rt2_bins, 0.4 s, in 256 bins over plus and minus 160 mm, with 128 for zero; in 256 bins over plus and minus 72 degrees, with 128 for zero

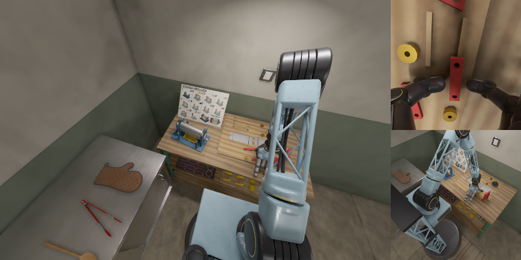R 552 -88 879, 0 -1 -100, -100 -7 0, 34, tips 0 -30 158, 30 125 157, 0 28 160, -30 125 157. Base. Head 17 52. Camera 13 248 1775, 59 17 -79, 29 -96 1

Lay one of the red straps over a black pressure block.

0 128 128 127 128 128 128 200 128 130 128 128 128 128 128 128 128 128 128 128 128 128 128 128 128
